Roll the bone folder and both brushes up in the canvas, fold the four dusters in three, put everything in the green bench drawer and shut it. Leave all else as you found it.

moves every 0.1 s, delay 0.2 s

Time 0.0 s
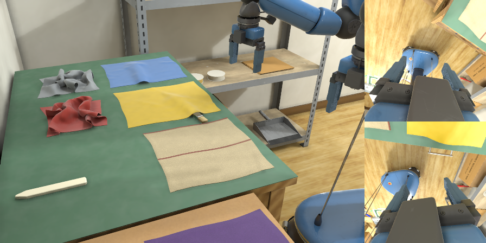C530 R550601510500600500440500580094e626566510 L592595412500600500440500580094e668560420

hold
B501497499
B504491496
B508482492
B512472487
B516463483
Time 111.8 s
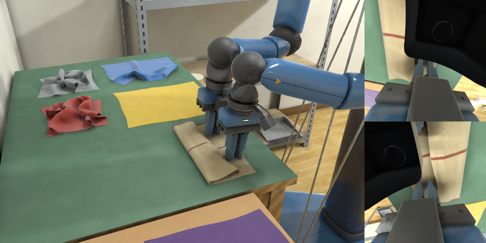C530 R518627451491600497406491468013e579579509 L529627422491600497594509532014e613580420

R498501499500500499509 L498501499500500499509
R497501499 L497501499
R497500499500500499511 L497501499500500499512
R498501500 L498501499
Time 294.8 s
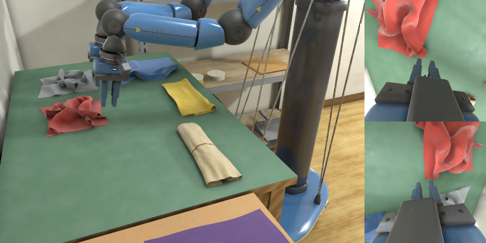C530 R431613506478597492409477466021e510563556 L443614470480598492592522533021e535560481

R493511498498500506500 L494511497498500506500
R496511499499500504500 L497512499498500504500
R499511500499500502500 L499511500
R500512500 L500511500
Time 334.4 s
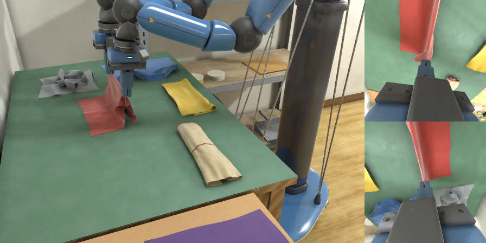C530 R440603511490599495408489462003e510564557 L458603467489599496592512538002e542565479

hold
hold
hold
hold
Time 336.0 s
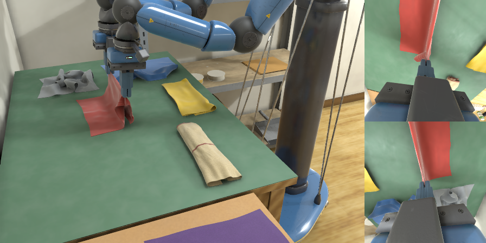C530 R440604511490599495408489462003e511564557 L458604467489599496592512538002e542565479

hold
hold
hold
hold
R502505502501500501500 L503505501499499500500
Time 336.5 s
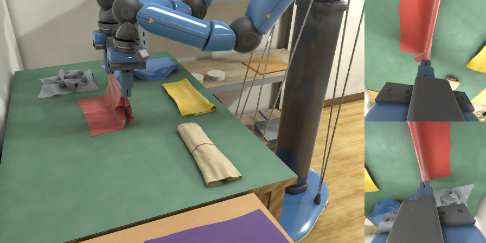C530 R440604511490599495408489462003e511564557 L458604467489599496592512538002e542565479

R505510503 L506510502
R507511503500500502500 L508511503
R508509504 L508509503499500501500
R509508505 L509508504
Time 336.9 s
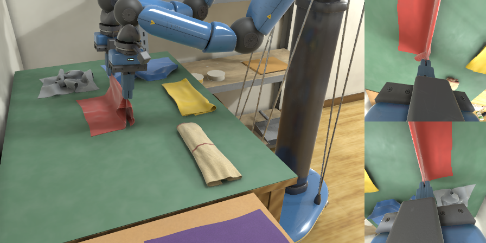C530 R440606511489599496408488462003e512565557 L459606468489599495591512539002e543566479

R510508505 L511508504
R511508505500500501500 L511508504
R511508505 L511508504
R511508505 L512507504499500501500
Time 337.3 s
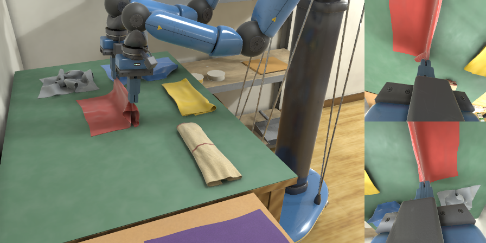C530 R444609513488599495408487462003e516568560 L463609469488599495591513538002e548569480

R511508505 L512507504
R511508504500500501500 L511508504
R511508504 L511509504
R510508505 L510509504
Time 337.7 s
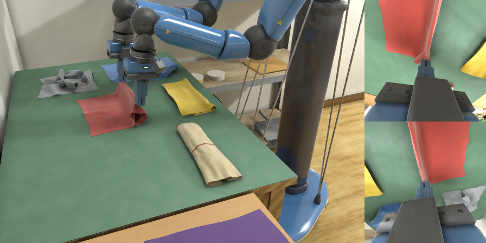C530 R449613515487599495409486462003e521571562 L468613471487599494591514538002e553572481

R510508505 L510508504499500501500
R510508504500500501500 L510508504
R510509504 L510509504
R509509504 L510508504500500501500
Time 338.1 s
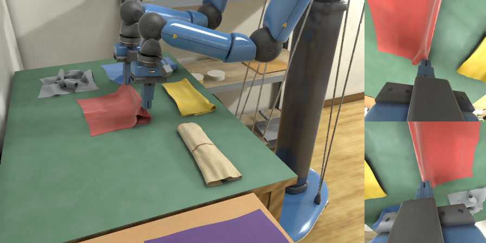C530 R453616516486599495409485462003e525573565 L472616473486599494591515538002e558574482

R510509505500500501500 L510508504
R510508504499500501500 L509509504
R509508504499500501500 L509509504499500501500
R509509504 L509508505
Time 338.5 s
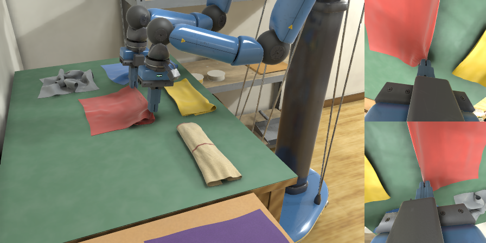C530 R457620518485599495409484462003e530575568 L476620474485599494591516538002e563576483

R509509504500500501500 L509508504
R505504502 L506505502
hold
R500500500
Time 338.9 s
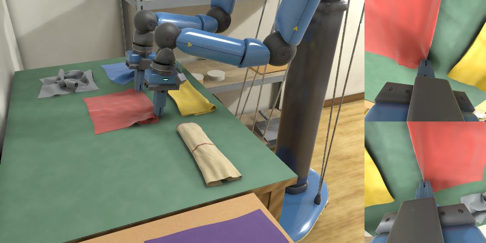C530 R461624520484598493409482462003e534577571 L480624476484599493591517538002e568578484

hold
R500500500500500500507 L500500500500500500510
R501500500501500497500 L501500501501500498508
R502500501502500494515 L501500501502500495516
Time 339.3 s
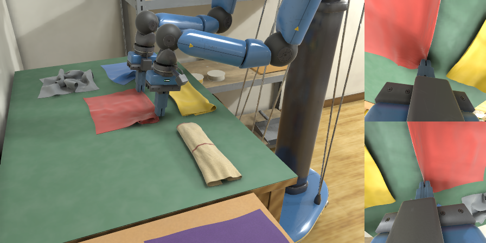C530 R462625520483598494409482462003e535577571 L480625477484599493591517538002e569578484

R502501501503500493500 L501500501503500494500
R502502500503500493503 L502501501503500494510
R505501502503500494500 L506501502503500494500
R509500505503500494500 L509501503503500494500
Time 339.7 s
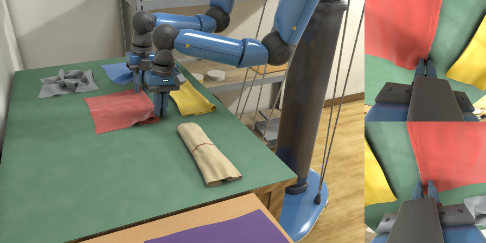C530 R462625520490599496408490462018e532576569 L481625477490599496592511538009e566577484

R511500506502500495500 L511500503502500495500
R510500505501500496500 L511500503502500496500
R510500505501500497500 L511500504501500496500
R509498504501500497503 L509498504501500497503
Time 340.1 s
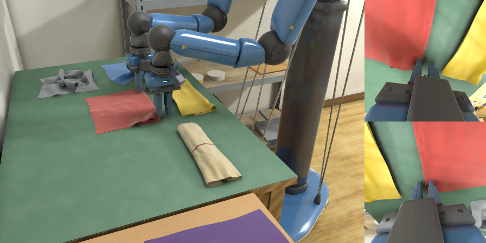C530 R465625522499600500408499462019e530576568 L484625478499600500592501539020e564576483

R505491502501500498500 L505492502
R501485500501500500505 L501486500500500500505
R498486499 L497486500500500500500
R495489498500500500504 L494488499500500500504
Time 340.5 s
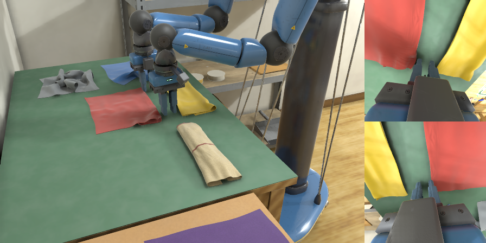C530 R469624523503600501408503462019e531576569 L488624479503600501592497538020e565577483

R489493495499501500500 L487492497
R482495492 L480495494500501501500
R475497490500501501500 L472497492
R470497488500501502505 L466497490499501501505
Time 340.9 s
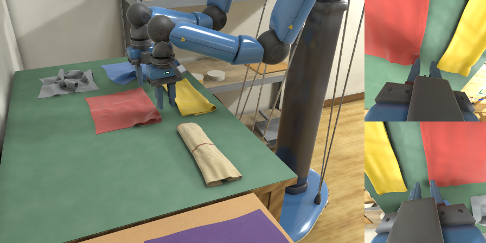C530 R467619522503600501408503462027e529575567 L486619479502600501592498538027e562575483

R468498487 L463497489499501501500
R469498487499501501500 L465498490
R473499488 L470499491500501501500
R477501490 L475501492499501502500
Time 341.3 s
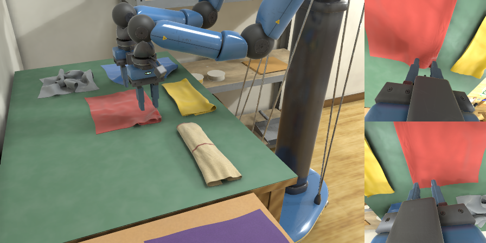C530 R454618517501600501407502463032e519570561 L471618475501600500593499537032e549570481

R481506493500500501500 L481506493
R486509495 L486510494
R492507497 L492507496
hold
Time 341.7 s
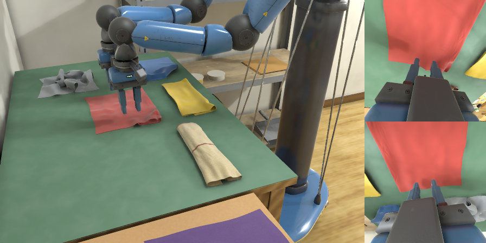C530 R443619513501600501407501464032e510563556 L459619471500600500593500536032e539563480

hold
hold
hold
hold
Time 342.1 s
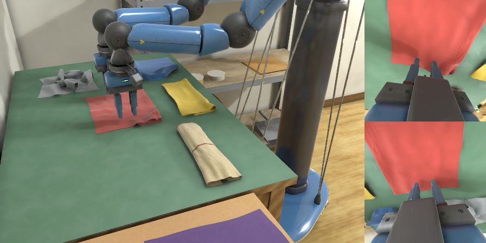C530 R441621512500600500407500464032e508562556 L457621470500600500593501536032e537562479

R502505500500501500500 L500505500501501499500
R503510500500501500503 L501510501501501499503
R504511501500501500500 L502511501501501499500
R503509501499501500500 L503510501501501498500
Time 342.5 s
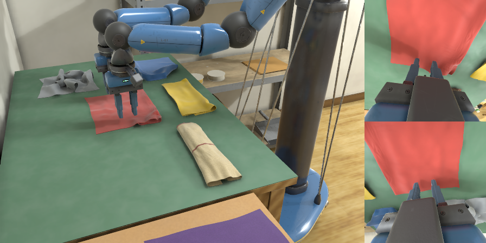C530 R442622512500600500406500465032e508562556 L457622470500600500593500536032e537562479

R502506501 L502506500
hold
hold
hold
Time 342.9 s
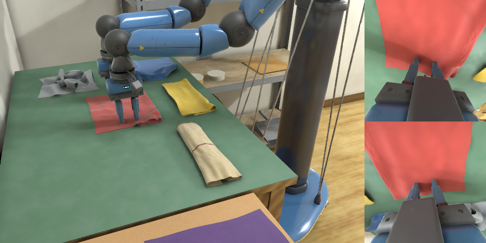C530 R443626512500600500406500466033e509563556 L458626471502600501594497534035e536561479

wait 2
R501500500
R501501500 L500501501
R500502500 L500502501
L500502500
R500501500 L500501500500500500497
L500501500500500500509
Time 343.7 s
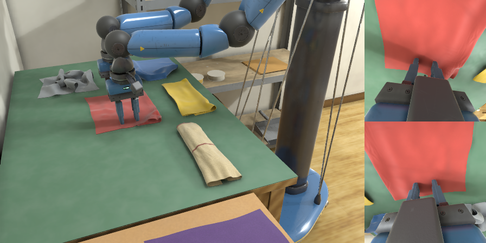C530 R443627512500600500406500466035e510563556 L458626471502600501594497534035e536561479

R500502500501500499494 L500502500500500500504
hold
R500502500501500499490 L501502500500500499492
R500502500501500499490 L501503500
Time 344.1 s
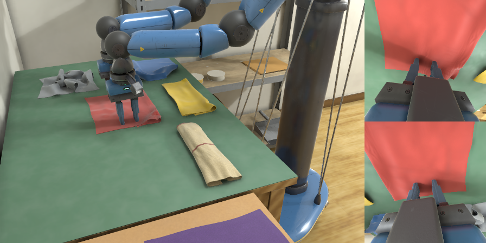C530 R443627512501600500406500466035e509562556 L458627471502600501594498534033e536561479

R500503500500500499497 L500503500500500499497
R500503500500500499500
R500503500500500499496 L500504500501500498496
R500503500501500498500
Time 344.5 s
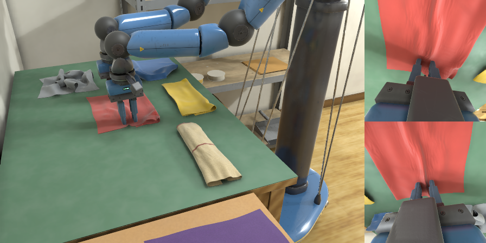C530 R443627512502600501406503466023e508561555 L458627471503600501594497534023e535560479

R499503500501500498496 L501504500501500498496
hold
R500503500500500499496 L501504500501500498495
hold
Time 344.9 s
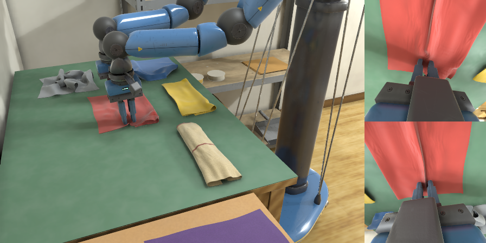C530 R443627512504600502406505466015e507560555 L458627471505600502594495534016e534559478

R500503500500500499494 L501504500500500499494
R500503500500500500494 L501504500500500500494
hold
hold
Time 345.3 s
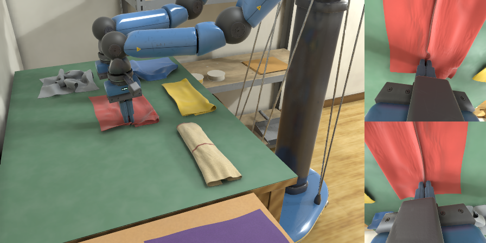C530 R443627512505600502406505466004e506560554 L458627471505600502594494534003e533559478

hold
hold
R502496502500500501500 L504496500500500500500
R504488503 L506488501499500501500
R505483502499500502495 L505483501499500503495
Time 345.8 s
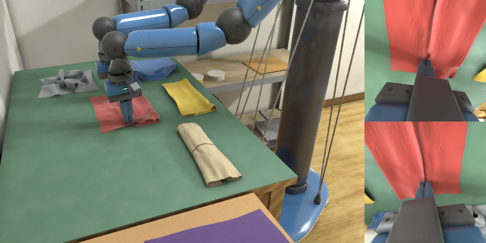C530 R443627512505600502406505466004e507560555 L458627471505600502594495534003e534559478

R506482503499500502500 L506482502499500503500
R506483503499500502500 L507483502499500502500
R506485503499500503500 L508485502499500502500
R507486503499500503500 L508485502499500503500
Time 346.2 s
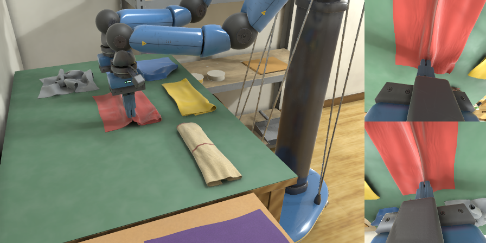C530 R445621513502600501406502466002e510564557 L460621471502600501594498534002e539563479

R509486504499500503500 L509486503499500503500
R510485504499500503500 L510486504499500503500
R511486505498500504500 L511486504498500503500
R512487505498500504500 L512487504498500504500
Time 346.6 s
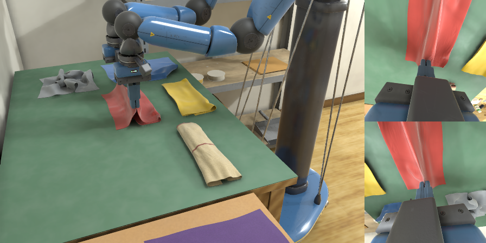C530 R448614515497600499406497466002e515567559 L464614472497600499594503534002e544567480

R512489505499500503500 L512488504499501504500
R512490505499500503500 L512490504499501503500
R513491505499500503500 L513492505499500503500
R514492505499500503500 L514492505499500503500
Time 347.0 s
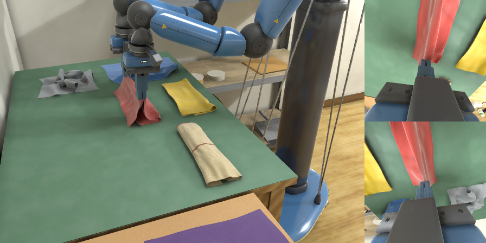C530 R452609517492600497406492466002e521571563 L468609474492600497594508534002e551571482

R515493506499500503500 L515493505499500503500
R515494506499500503500 L516494506498500503500
R514495506499500503500 L515495505498500503500
R509497504 L509497503
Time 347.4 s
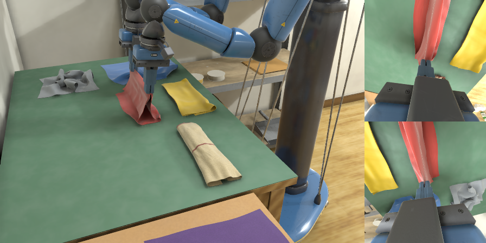C530 R459605519487599495407486466002e527574566 L475605476487599496593514533002e558574483

hold
hold
hold
R500500500
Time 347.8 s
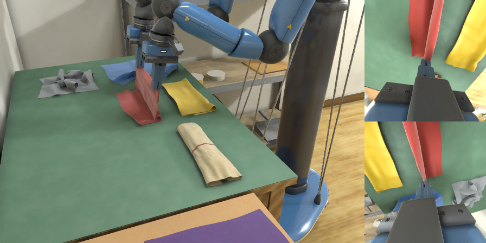C530 R463603521484599494407483466002e531576568 L479603477484599494593517533002e562576484

hold
R501499500500500501500
R501499500
hold
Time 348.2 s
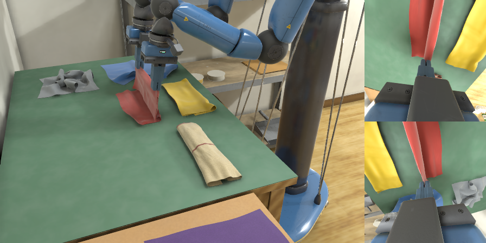C530 R463603521484599494407483466002e531576568 L479603477484599494593517533002e562576484

hold
hold
hold
hold
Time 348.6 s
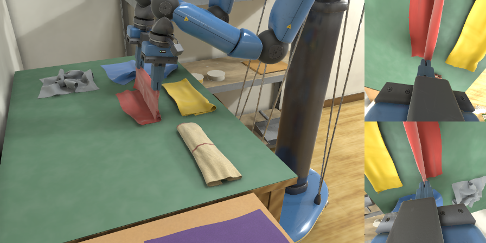C530 R463603521484598494408483466002e532576568 L479603477484599494593517533002e562576484

R500505500501500498500 L500504500501499499500
R499510500501500496500 L499509500502499497500
R496511499501500496500 L497511499501500497500
R494510498501500497500 L495510498501500497500
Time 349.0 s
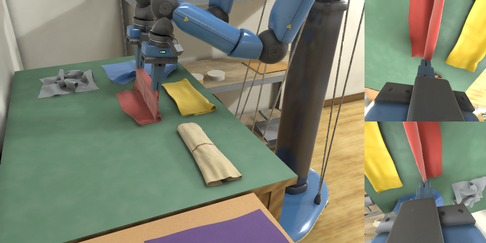C530 R463604521485599495407484466002e531576568 L479604477485599495593516534002e562576484

R492508497501500498500 L493508498501500497500
R491507497501500498500 L491507497501500498500
R490507496501500498500 L490507496501500498500
R490507496501500498500 L490507496501500498500
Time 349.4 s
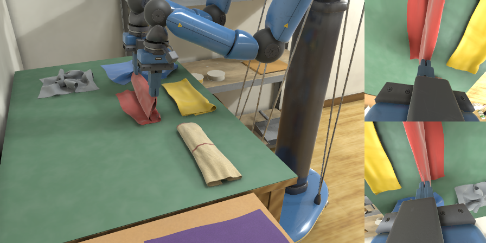C530 R461609520490599496407489466002e528575567 L477609477490599496593511534002e559574483

R491507496501500497500 L490507496501500497500
R492507497501500497500 L491508496501500497500
R491507497501500497500 L491507497501500497500
R491508497501500497500 L492507497501500497500
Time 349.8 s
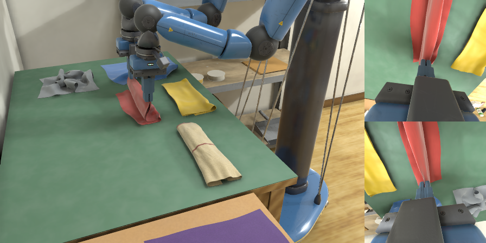C530 R456612518494600498406494466002e523572564 L472612475494600498594506534002e553572482

R492508497501500497500 L492507497501500497500
R492508497501500497500 L492508497501500497500
R492507496501500497500 L491508497501500497500
R492508496501500497500 L491508497501500498500
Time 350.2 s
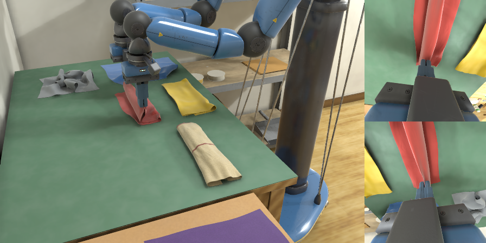C530 R453616517499600500406499466002e519569561 L468615474499600500594501534002e548569481

R492508497501500497500 L492508497501500497500
R492508497501500497500 L492508497502500497500
R492508497501500497500 L492508497502500496500
R492508497502500496500 L493508497501500496500
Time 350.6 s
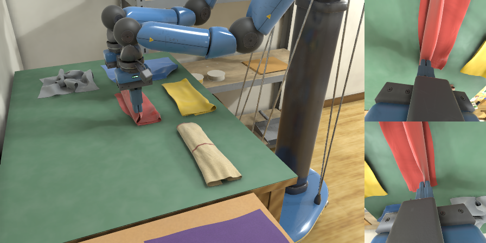C530 R449619515504600501406504466002e513566559 L464619472504600501594496534002e542565480

R493508497502500496500 L492508498501500497500
R494507497501500497500 L493507498501500497500
R496504498 L496504499501500498500
R499501500500500499500
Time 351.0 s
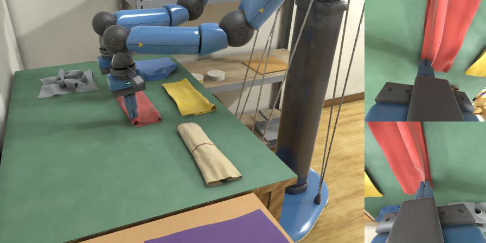C530 R446623514509600503407510466002e507561555 L461623471509600503593491534002e535560478

hold
L501499500
hold
hold
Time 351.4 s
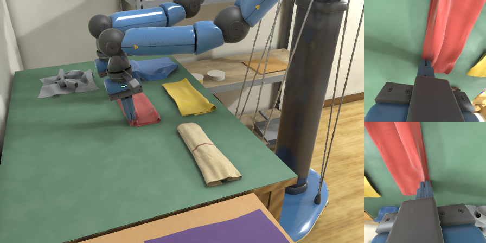C530 R444625514512599504407512466002e505559554 L460624471511599504593488534002e532558478

hold
R499499499
hold
R500500500
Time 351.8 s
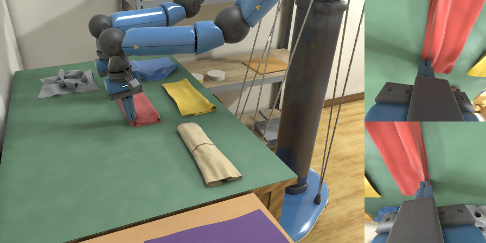C530 R444625514512599504407512466002e505559554 L460624471511599504593488534002e533558478

hold
hold
hold
R499500499500500502510 L498501499499500501510
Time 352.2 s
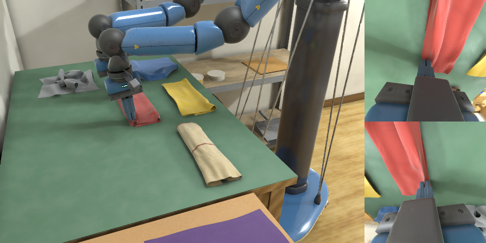C530 R444625514512599504407512466002e504558554 L460624471511599504593488534002e533558478

R497500499499500504516 L497501498498500503516
R497500499498500505500 L496501498498500504500
R496500499498500504519 L496501498498500504520
R493501498499500504500 L493501497498500505500
R489501497499500505500 L490502496498500505500
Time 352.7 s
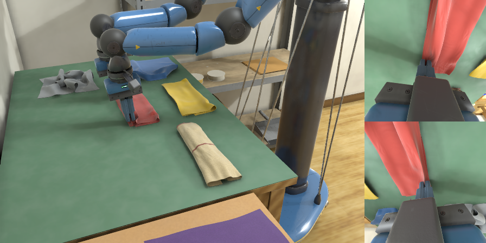C530 R443625513508600503406508466003e506560555 L459625470508600503594491534004e533559478

R488501496498500505500 L489501495499500504500
R487500496498500504503 L488500494499500503500
R489499496499500503500 L489499495499500503500
R491498497499500503500 L491498496499500503503
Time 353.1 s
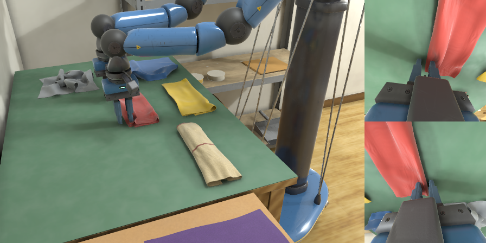C530 R440625512501600501406501466021e506560555 L455625469501600500594499534022e533559478

R495494498499500503500 L495494498499500503500
R498489500499501503500 L498489499499500503500
R500482500499500503500 L500482500499500503500
R501475500499500503500 L501475500499500503500
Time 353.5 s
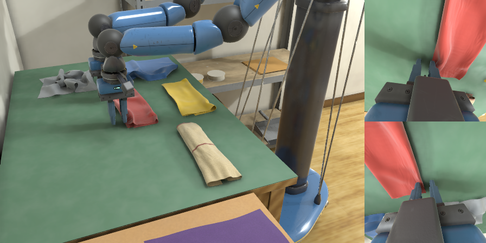C530 R435624511496600499406495466024e505559554 L451624467496600499594504535025e532557477

R501469500499500502500 L501469500499500503500
R501468500499500502500 L501468501499500502500
R500480500 L500479501499500501500
R500494500 L500493500
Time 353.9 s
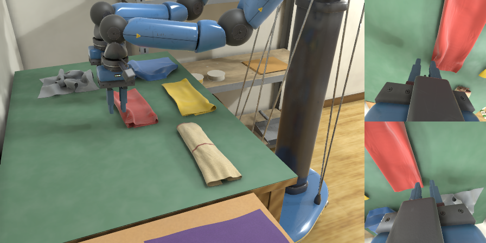C530 R435614511491600497406491466024e507561555 L451614467492600497593509534025e535560478

hold
R500500500
B500499500
B500492500
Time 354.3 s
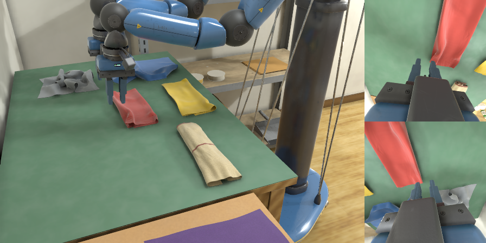C530 R435609511490599497406490466024e507561555 L451609467491600496593510534025e535560478

B500479500
B500464500
B500453499
B500448499
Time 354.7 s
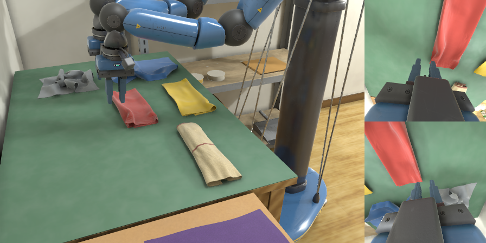C530 R434608513490599497406490466024e506561559 L450609469491600497593510534025e534560482

B500450499
B500457499
B500468500
B500483500
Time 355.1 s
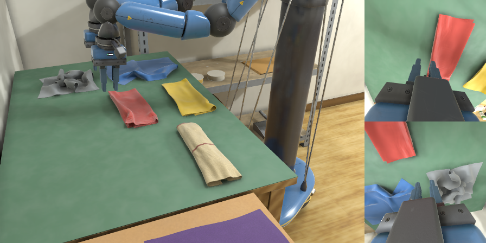C530 R426609536491599496406490467024e498561579 L441609492491600496594510534025e526560502

hold
hold
hold
hold
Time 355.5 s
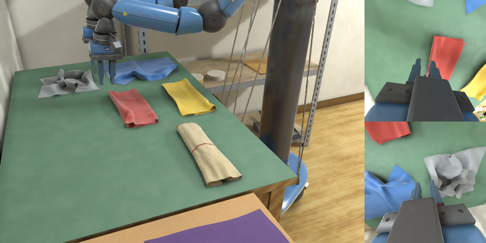C530 R423609544491599496406490467024e495561588 L438609501491600496594510534025e523560511

hold
hold
hold
hold
